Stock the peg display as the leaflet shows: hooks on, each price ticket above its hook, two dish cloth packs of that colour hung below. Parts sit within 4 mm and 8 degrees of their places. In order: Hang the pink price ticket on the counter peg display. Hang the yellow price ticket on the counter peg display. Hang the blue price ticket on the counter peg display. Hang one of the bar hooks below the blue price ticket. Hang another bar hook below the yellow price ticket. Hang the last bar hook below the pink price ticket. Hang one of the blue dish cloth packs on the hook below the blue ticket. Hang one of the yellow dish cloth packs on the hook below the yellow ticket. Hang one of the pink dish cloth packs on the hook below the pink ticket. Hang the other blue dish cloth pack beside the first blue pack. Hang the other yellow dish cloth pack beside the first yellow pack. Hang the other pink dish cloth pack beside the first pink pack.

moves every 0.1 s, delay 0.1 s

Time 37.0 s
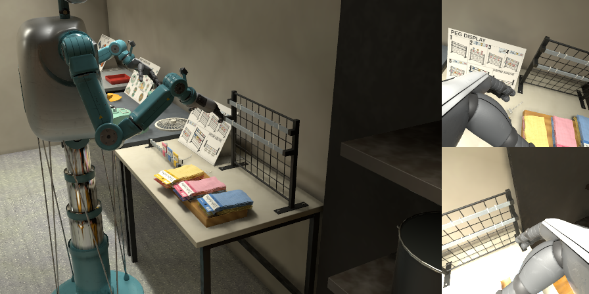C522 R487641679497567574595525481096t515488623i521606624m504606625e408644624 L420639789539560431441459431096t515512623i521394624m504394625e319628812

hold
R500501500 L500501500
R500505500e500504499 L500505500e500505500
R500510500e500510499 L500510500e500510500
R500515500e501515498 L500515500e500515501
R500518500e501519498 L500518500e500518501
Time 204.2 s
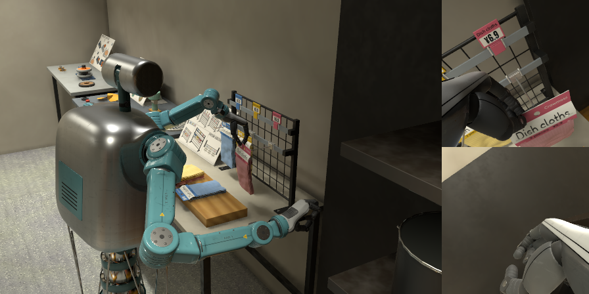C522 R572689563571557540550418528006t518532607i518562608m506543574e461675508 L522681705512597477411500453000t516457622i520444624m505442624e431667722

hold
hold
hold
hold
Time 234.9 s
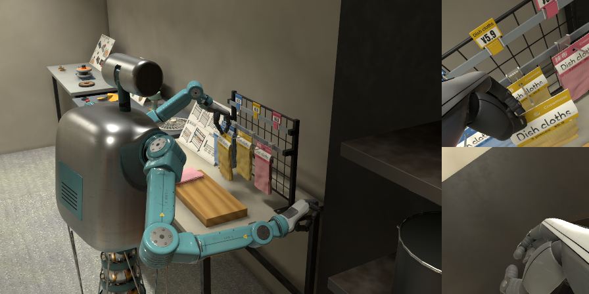C522 R572689563571557540550418528006t518532607i518562608m506543574e461675508 L504681739509598481412500453000t516458623i521446625m504444625e416672730

hold
hold
hold
hold
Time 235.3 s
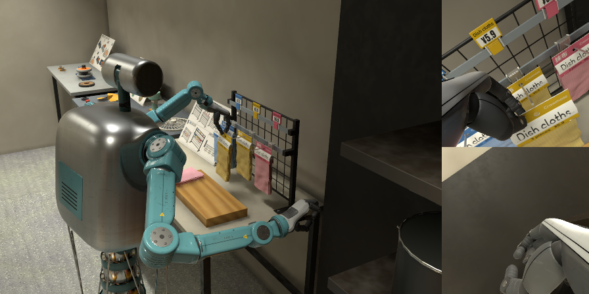C522 R572689563571557540550418528006t518532607i518562608m506543574e461675508 L504681739509598481412500453000t516458623i521446625m504444625e416672730

Lt502487495m501503499
L501500500501499499500
L505500501502495495500
L507500502503492492500
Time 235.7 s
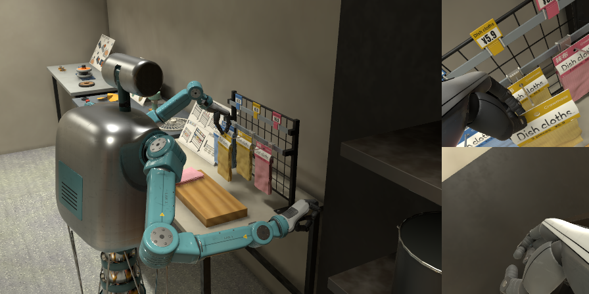C522 R572689563571557540550418528006t518532607i518562608m506543574e461675508 L504681739511598483412501452000t516458623i521446625m504444625e416672730

L508500502
L507502503501498498500
L506503503
L504505503
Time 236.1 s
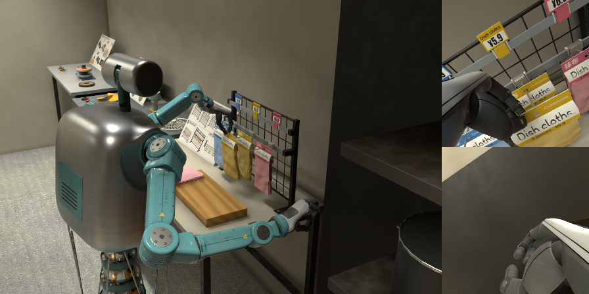C522 R572689563571557540550418528006t518532607i518562608m506543574e461675508 L508682741518597486416508446000t516458623i521446625m505444625e416674729

L504505502
L505505502
L507504503501500500500
L509503504503500499500
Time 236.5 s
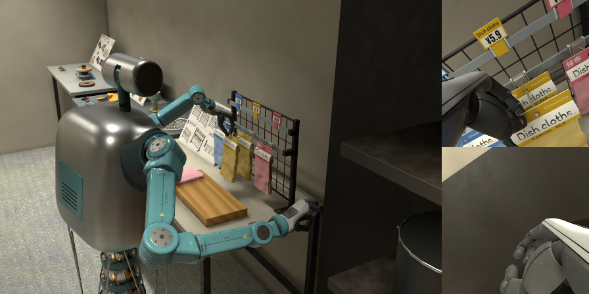C522 R572689563571557540550418528006t518532607i518562608m506543574e461675508 L510684742518597486416508446000t516458623i521446625m505444625e417675728

L511502505504501498500
L512501506505502498500
L511501505t502488495i499513494
L509501504502501499500
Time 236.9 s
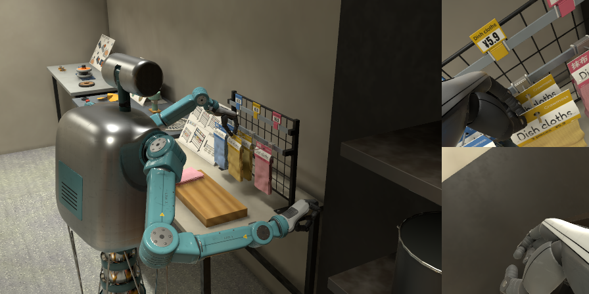C522 R572689563571557540550418528006t518532607i518562608m506543574e461675508 L514685744520598491415513448000t516458623i521446625m505444625e419674727

hold
hold
L500500500
hold
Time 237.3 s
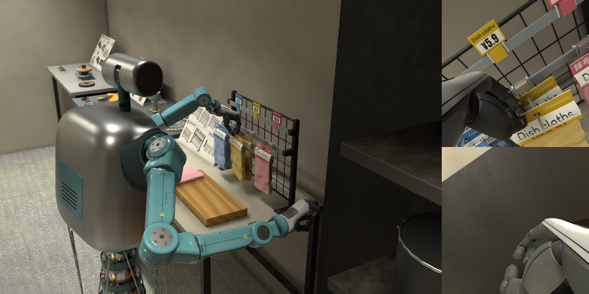C522 R572689563571557540550418528006t518532607i518562608m506543574e461675508 L516685745521598492415514449000t516459623i522447625m505444625e421673727

hold
hold
hold
hold
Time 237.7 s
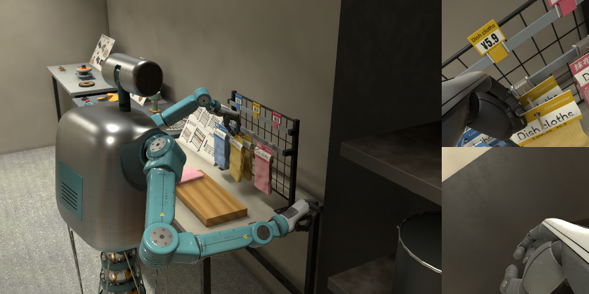C522 R572689563571557540550418528006t518532607i518562608m506543574e461675508 L516685745521598492415514449000t516459623i522447625m505444625e421673727

hold
hold
hold
hold
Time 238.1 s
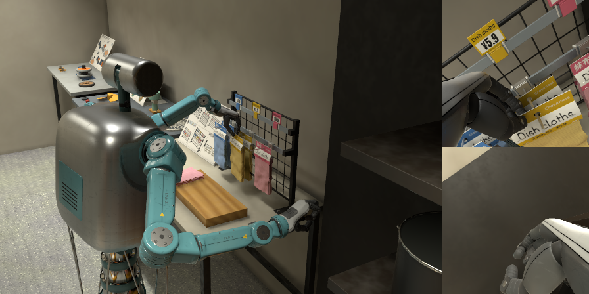C522 R572689563571557540550418528006t518532607i518562608m506543574e461675508 L516685745521598492415514449000t516459623i522447625m505444625e421673727

hold
hold
hold
hold
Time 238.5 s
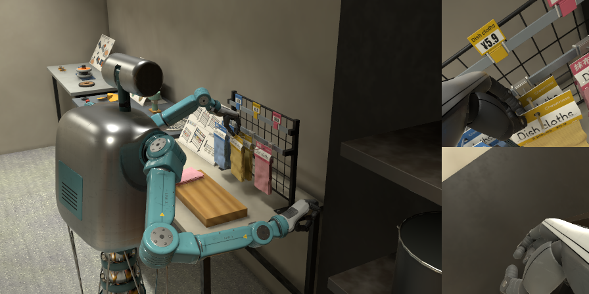C522 R572689563571557540550418528006t518532607i518562608m506543574e461675508 L516685745521598492415514449000t516459623i522447625m505444625e421673727

hold
hold
hold
hold
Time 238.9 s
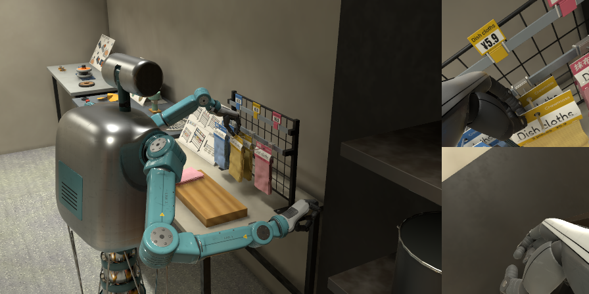C522 R572689563571557540550418528006t518532607i518562608m506543574e461675508 L516685745521598492415514449000t516459623i522447625m505444625e421673727

L500500500500495500500
L499500500500491500500t502490497i498510496
L500500500500493500500t501497499i499503499m500501500
L500501500t500501500i500499500m500499500
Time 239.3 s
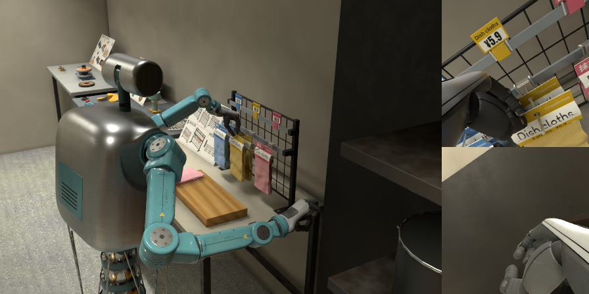C522 R572689563571557540550418528006t518532607i518562608m506543574e461675508 L516685745521598494419514442000t516459623i522447625m505444625e421674726

Lt500501500i501499500m500498500
Lt500502500i501498500m500498500
Lt500502500i500498500m500497500
Lt500502500
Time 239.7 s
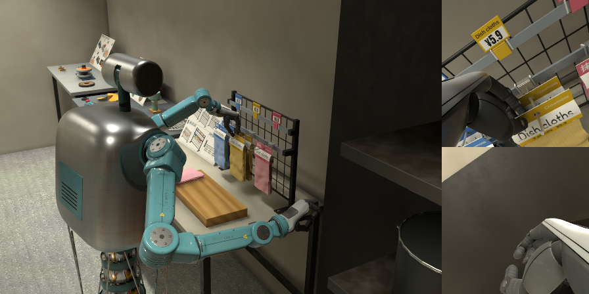C522 R572689563571557540550418528006t518532607i518562608m506543574e461675508 L516685745521598494420514442003t516461623i523444625m505442626e421674726

Li500497500
Lt500503501i499497500
Lt499504501i499497500
hold
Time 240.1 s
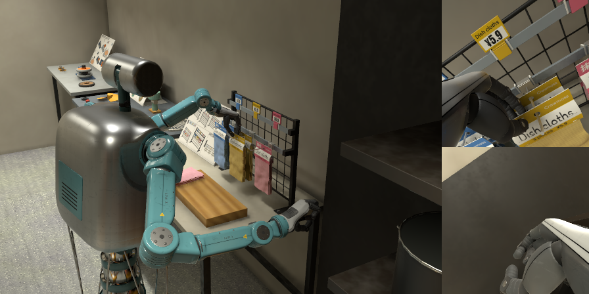C522 R572689563571557540550418528006t518532607i518562608m506543574e461675508 L516685745521598494420514442008t516463623i522441625m505440626e421674726

Lt499503501
hold
hold
L500487500
L497476498t500502500i500497501m500497500
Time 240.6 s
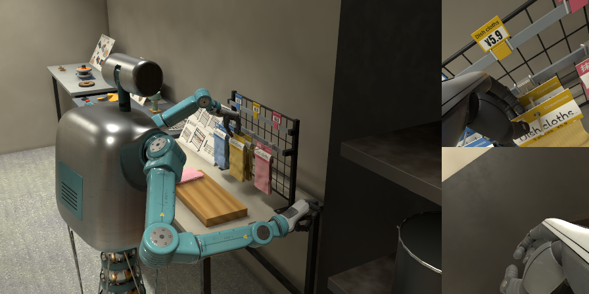C522 R572689563571557540550418528006t518532607i518562608m506543574e461675508 L516685745521598494420514442012t515467625i522440625m505439626e421674726

L483473491t500504500i500495501m500496500
L467478484
L455488482501500498500
L450500483503501495500
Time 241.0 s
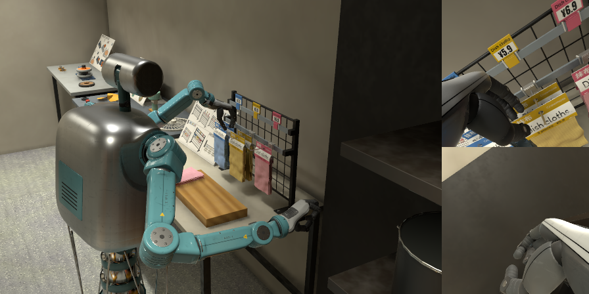C522 R572689563571557541550418528006t518532607i518562608m506543574e461675508 L507675740522597495420515442020t515470625i522435626m505436626e418672728

L450517489505501492500
L452530495506501489500
L453536498506501488500e420529492
L453536499507502487500
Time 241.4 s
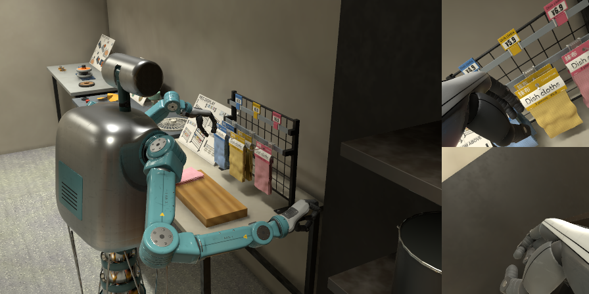C522 R572689563571557541550418528006t518532607i518562608m506543574e461675508 L487682737535594502423530444021t515471625i522435626m505436626e395685730

L454535499507502487500
L456535498507501488500e420503474
L458534498507501488500
L459534498507502488500
